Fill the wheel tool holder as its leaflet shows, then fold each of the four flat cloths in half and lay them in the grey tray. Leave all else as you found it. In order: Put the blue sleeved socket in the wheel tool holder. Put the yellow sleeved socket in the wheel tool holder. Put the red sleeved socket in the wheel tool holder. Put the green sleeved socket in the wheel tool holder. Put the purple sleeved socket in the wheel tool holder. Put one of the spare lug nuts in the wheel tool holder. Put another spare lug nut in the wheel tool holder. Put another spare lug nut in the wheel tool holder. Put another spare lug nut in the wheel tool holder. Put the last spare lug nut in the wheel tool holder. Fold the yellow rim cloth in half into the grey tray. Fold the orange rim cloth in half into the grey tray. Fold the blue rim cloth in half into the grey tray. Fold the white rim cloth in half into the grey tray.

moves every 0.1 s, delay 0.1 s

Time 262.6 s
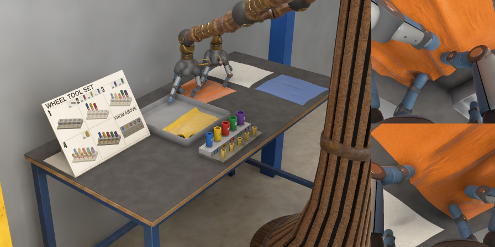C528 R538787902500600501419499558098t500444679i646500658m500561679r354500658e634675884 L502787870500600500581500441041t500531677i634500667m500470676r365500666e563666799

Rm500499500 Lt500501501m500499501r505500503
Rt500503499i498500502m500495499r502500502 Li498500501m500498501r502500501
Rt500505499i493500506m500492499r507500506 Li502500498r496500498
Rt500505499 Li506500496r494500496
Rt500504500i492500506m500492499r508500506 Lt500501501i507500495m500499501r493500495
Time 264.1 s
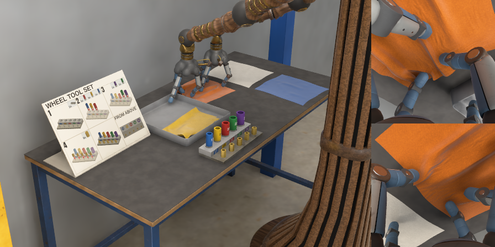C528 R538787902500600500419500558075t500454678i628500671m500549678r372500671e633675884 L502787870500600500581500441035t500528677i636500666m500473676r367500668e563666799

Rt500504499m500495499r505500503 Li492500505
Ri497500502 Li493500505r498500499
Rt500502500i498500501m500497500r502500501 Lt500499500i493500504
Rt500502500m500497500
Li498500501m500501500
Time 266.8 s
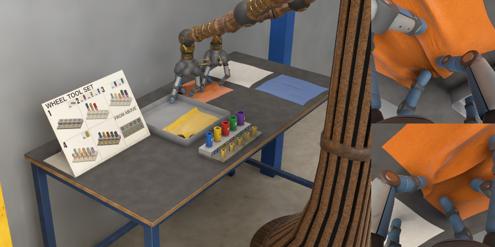C528 R538787902500600500419500558040t500471677i621500674m500531677r379500674e633675884 L503787869500600500581500441019t500520677i622500674m500481676r378500675e564666800

Rt500502500m500499500
Rt500500502i525500483m500501503r475500483 Lt500499500m500501499
Rt500501502
Rt500502501m500499502
Rt500504501m500497501
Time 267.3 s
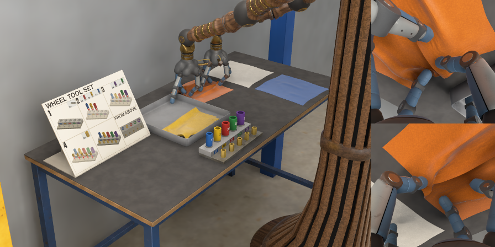C528 R538787902500600500419500558037t500473678i640500663m500530678r361500663e633675884 L503787869500600500581500441016t500519676i622500674m500483675r378500675e564666800

Rt500505500m500496500
Rt500505500m500495500
Rt500506500m500495500
Rt500505500m500498500
Rt500505500m500500499
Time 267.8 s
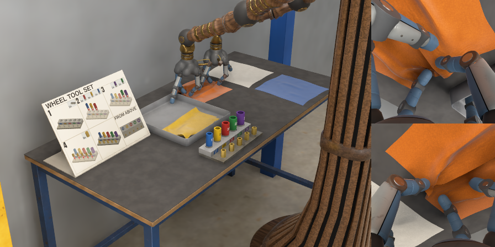C528 R538786902500600500419500558028t500479679i646500658m500527679r355500658e633675884 L503787869500600500581500442016t500519676i622500674m500483675r378500675e564666799

Rt500506499
Rt500506500
Rt500506500
Rt500506499
Rt500507499
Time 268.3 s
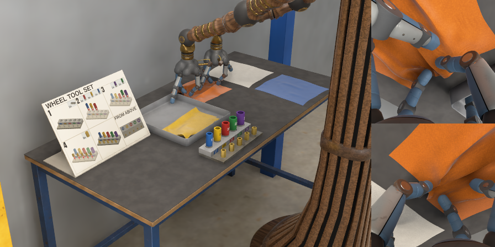C528 R539786902500600500419500558022t500486680i646500658m500527678r355500658e633675884 L503786869500600500581500441016t500519676i622500674m500483675r378500675e564666800

Rt500507499m500501500
Rt500507499
Rt500508500 Lt500500503i524500483m500498504r476500483
Rt500506499m500497499
Rt500506495i497500503m500491497r504500504 Lt500498502m500500503
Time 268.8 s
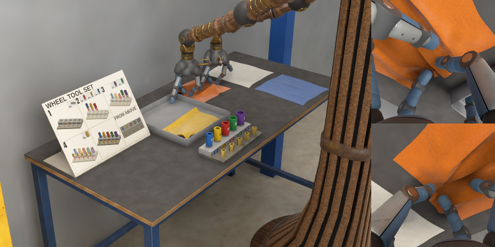C528 R538786902501600500419501558014t500494681i646500658m500528678r355500658e633675884 L503787869500600500581500441017t500519677i627500672m500482676r373500672e564666799

Rt500506494i492500506r507500506 Lt500495500m500504500
Ri491500508r508500506 Lt500495500m500505500
Ri492500506m500496499r508500506 Lt500499500m500505500
Rt500501500i492500506r508500506 Lm500505500
Ri492500505r508500505 Lt500502500m500506500
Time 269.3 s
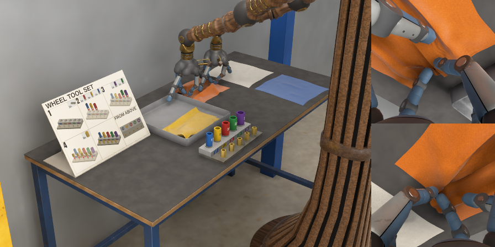C528 R538787902500600500419500558001t500500676i637500665m500521676r363500664e633675884 L502786869500600500581500442010t500514679i645500658m500485679r355500658e564666800

Ri492500505r508500505 Lt500498499m500502499
Ri494500504r508500505 Lt500494498i498500502m500507496r502500502
Ri493500504r507500504 Lt500492497i495500505m500509494r507500505
Rt500501500r506500504 Li492500506m500507496r508500506
Ri497500501 Li492500506r508500506
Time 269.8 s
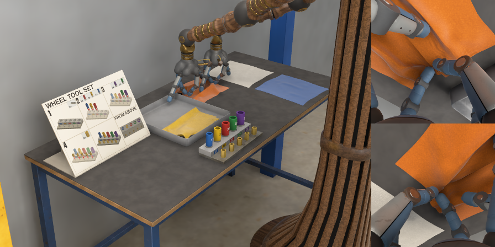C528 R538787902500600500419500558001t500500676i626500672m500520677r375500672e633675884 L503787869500600500581500441001t500511678i644500659m500491677r357500660e564666800

Ri497500501m500497499 Li492500506r507500505
Rt500502500 Li492500505r507500505
Rt500504498i500500501m500494497r500500499 Lt500495497i492500505m500508496r507500505
Rt500509495i501500500m499488493 Lt500490494i492500505m500514491r506500504
Rt500510494i498500501m499485492r502500501 Lt500488493i493500504m500517489r508500505
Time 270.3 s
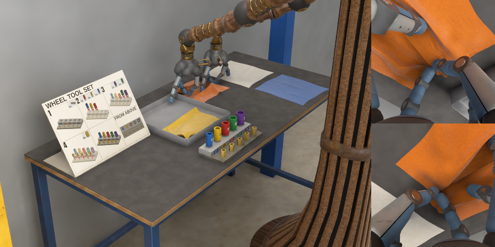C528 R538787902500600500419500558000t500502677i622500674m501519676r379500675e633675884 L503787869500600500581500441000t500511678i630500669m500491677r369500668e564666800

Ri498500501r503500502 Li492500504r508500505
Ri497500501m500487493r504500502 Li492500504r509500505
Rt500510495i496500501r504500502 Li494500503r508500504
Li495500503
Ri498500501 Li496500502r504500502
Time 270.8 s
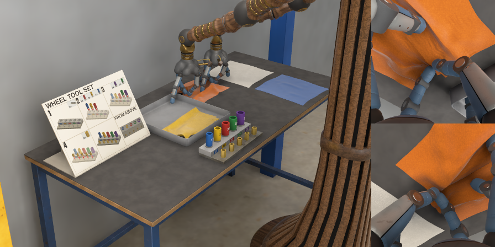C528 R538787902500600500419500558000t500503677i618500676m500517676r382500676e633675884 L503786869500600500581500441000t500511678i620500675m500492677r381500675e564666800

Rt500510494i499500501m500486492r501500500
hold
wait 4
R501497499t500513492m500482489 L501497497t500486491m500520486r500500499
R501495499t500520486i501500499m500473482r499500500 L501494497t500479486i501500500m500529478
R501493499t500521485m500472481e497495503 L501492497t500478485m500530477
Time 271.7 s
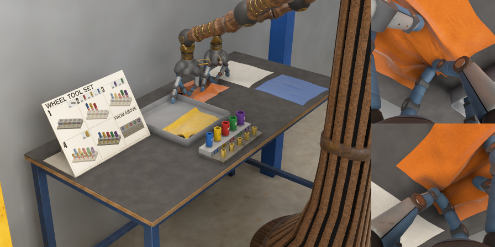C528 R538787902500600500419500558000t500504677i616500677m500517676r384500677e633675884 L503786869500600500581500441000t500511678i616500677m500492677r384500677e565666800

R501490499i500500499r500501500 L502490497i500500501r500500501
R500487499i499500500 L502487497m500530476r500500501
R500486498 L501485498
R501486498i500500501r501500500 L501485498e500492505
R500486498 L500485497i501500499
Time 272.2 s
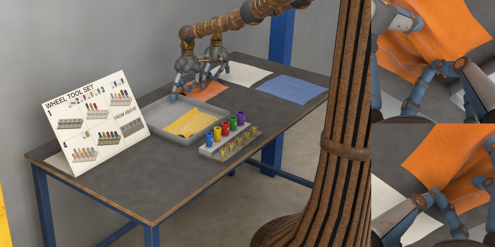C528 R538781902500600500419500558000t500505677i616500676m500518676r384500677e635673887 L503781869500600501581500441000t500510677i617500677m500492677r384500677e571665803

R500486499 L501485498
R501485499 L501486497i500500499
R501485499 L501485498i499500500
R500486498 L500485499
R500488498 L500488499
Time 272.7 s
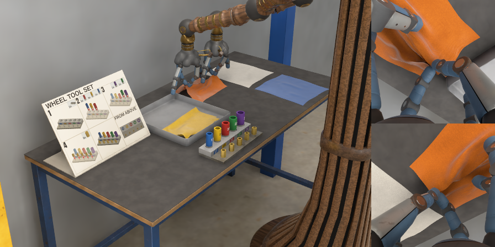C528 R539774902500600500419500558000t500505677i616500677m500518676r385500677e638671890 L503774869500600501581500441000t500510677i616500677m500492677r384500677e577662806

R500489499 L501490498
R500492499e496494502 L501492497
R500494498 L500494498
hold
hold
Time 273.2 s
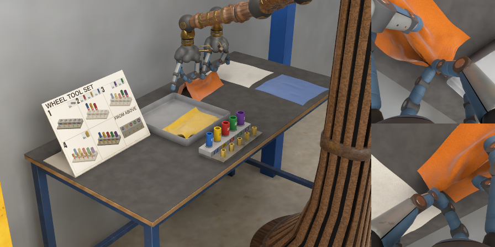C528 R538769902500600500419500558000t500505677i616500677m500518676r385500677e638669891 L503769869500600501581500442000t500510677i616500677m500492677r384500677e580660807

hold
hold
hold
L500499499
hold
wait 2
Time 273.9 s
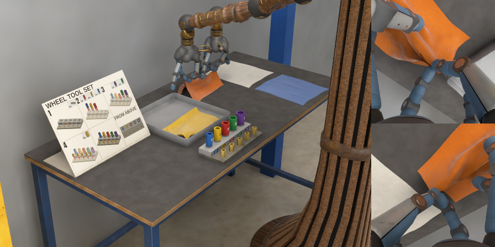C528 R538769902500600500419500558000t500505677i616500677m500518676r385500677e638669891 L503769869500600500581500441000t500510677i616500677m500492677r384500677e579660807

R501495499 L501496498
R501491499 L501491498
R501486499 L501486498
R500483498 L501483498
R500479498 L501478498e501490506
R500476498 L500475498e502487507
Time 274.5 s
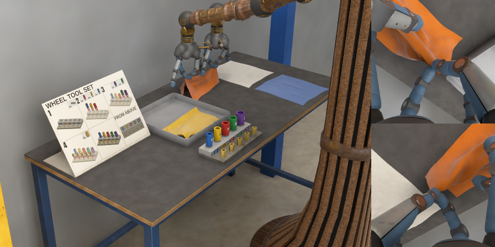C528 R538764902500600500419500558000t500505677i616500677m500518676r385500677e640668893 L503764869500600501581500441000t500510677i616500677m500492677r384500677e582659808

R500474498 L500474499
R500474498e499488507 L500474498
R499475497 L498474495499499500500
R497476494 L496475493
R492478490500499500500 L493478489500498500500
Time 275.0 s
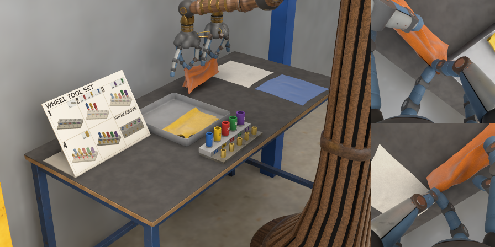C528 R538751902500600500419500558000t500505677i616500677m500518676r385500677e641662897 L502750869500600500581500442000t500510677i616500677m500492677r384500677e587653812

R488482486500498500500 L490483484500497500500
R486488483 L487489480500497500500
R485492481500499500500e481495496 L485494479500497500500e490497500
R484496480500498500500e480495495 L485497478499497500500e488498500
R483498481500498500500 L485498479499497500500e489500498
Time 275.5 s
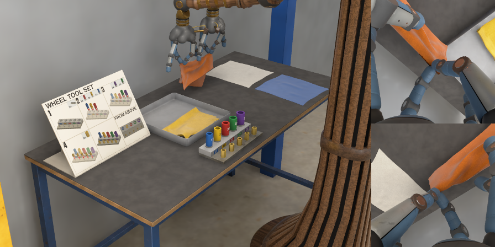C528 R532743895500600500417500556000t500505677i616500677m500518676r385500677e636659897 L496743861500600501584501446000t500510677i616500677m500492677r384500677e588650813

R484498481500498500500 L486499479500497500500e488502498
R484498481 L486499478500496500500e487502498
R484498480500499500500 L486499478500496500500e487502498
R484498480500498501500 L485498478500497500500e486502498
R484499480500498501500 L485498478500497500500e485502497
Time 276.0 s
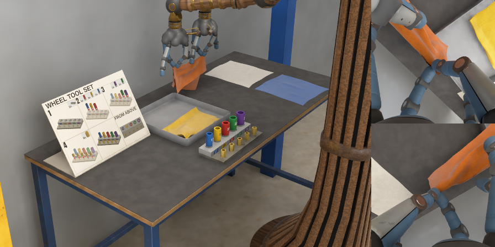C528 R523742884501600500416501554000t500505677i616500677m500518676r385500677e626658893 L488742850500600500587500452000t500510677i616500677m500492677r384500677e585651813

R484499480500498500500 L485499478499497500500e485501497
R483499480 L485500479499497500500
R483499480500499500500 L485499478500497500500
R484498480500498501500 L485498478500497500500
R485498480501498501500 L486499478500497501500
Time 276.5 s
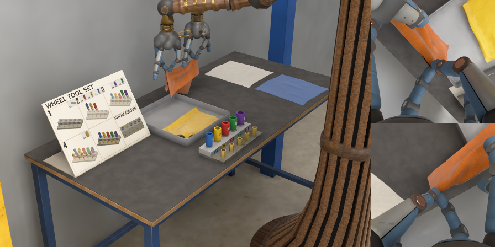C528 R513742874501600500414501551000t500505677i616500677m500518676r385500677e616658887 L480742838500600500590500457000t500510677i616500677m500492677r384500677e580652811

R484498481 L486499478500497501500
R484498480500498500500 L485498478500497500500e482499497
R484499480e478494486 L485498479500497500500e480497497
R483499480500498501500 L485499479500497500500
R483498481 L485499478500497500500
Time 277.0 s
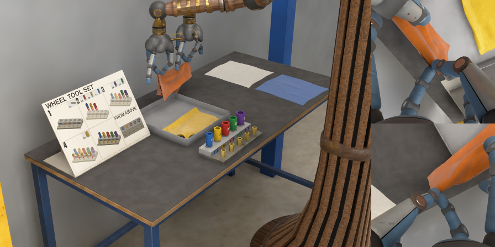C528 R504742864500600500412500548000t500505677i616500677m500518676r385500677e606656881 L471742827500600500592500462000t500510677i616500677m500492677r384500677e574652810

R484498480500498500500 L485499478500497500500
R485498480 L486499479500497500500
R485499481501499501500 L486499479500497500500
R484498481500499501500 L486498479e481498495
R484498481 L486498479500499501500
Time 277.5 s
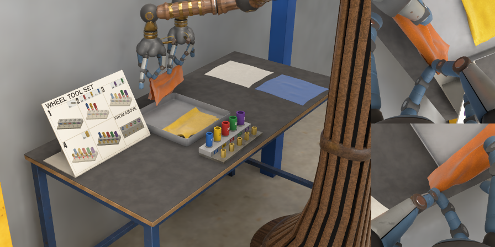C528 R495742854500600500411500546000t500505677i616500677m500518676r385500677e597655873 L463742815500600500594500467000t500510677i616500677m500492677r384500677e566653807

R487498484 L487499482
R490499487e484494485 L490499485500499500500
R492499490 L494499489
R495499493 L496499492
R499499495
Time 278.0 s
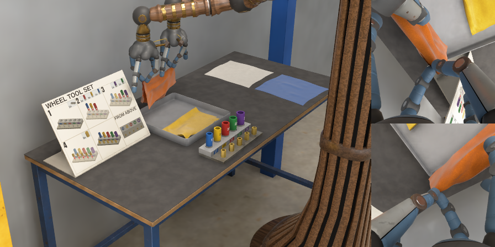C528 R487741846500600500411500545000t500505677i616500677m500518676r385500677e589652865 L456742807500600500595500469000t500510677i616500677m500492677r384500677e560653805

hold
hold
hold
L501499499
hold
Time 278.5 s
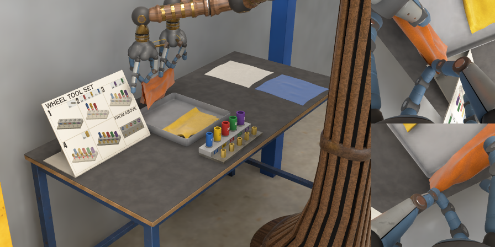C528 R487741845500600500411500545000t500505677i616500677m500518676r385500677e588652864 L456742806500600500595500469000t500510677i616500677m500492677r384500677e560653805

R502499500
R503499501 L501499500
hold
hold
hold
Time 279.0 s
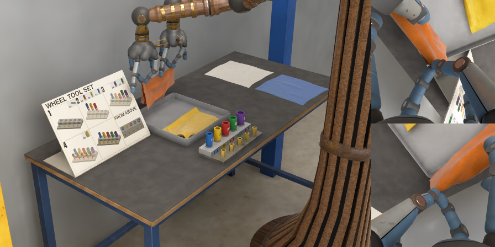C528 R487741845500600500411500545000t500505677i616500677m500518676r385500677e589653865 L456742806500600500595500469000t500510677i616500677m500492677r384500677e560653805

hold
hold
hold
hold
hold
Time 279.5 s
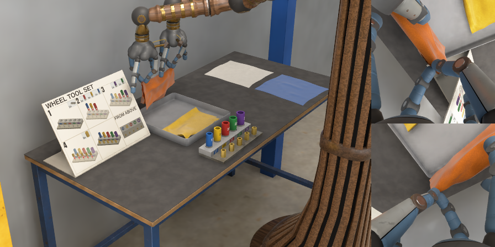C528 R487741845500600500411500545000t500505677i616500677m500518676r385500677e589653865 L455742806500600500595500469000t500510677i616500677m500492677r384500677e560653805

hold
R502496500 L502495500
R502492500 L503491501
R503487501 L503487502
R504484502 L504484502
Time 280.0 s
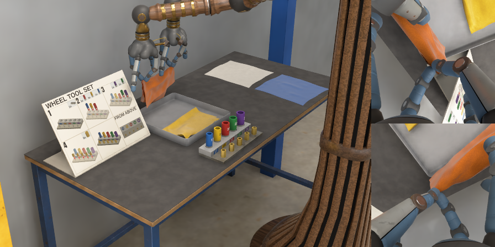C528 R487739845500600500411500545000t500505677i616500677m500518676r385500677e589652865 L456739806500600500595500469000t500510677i616500677m500492677r384500677e560653806

R506480503 L506481503e500490505
R509479503 L509479504e503489506
R515482504 L514481505e508492506
R520487504 L519486504
R523492504 L523492504500501500500
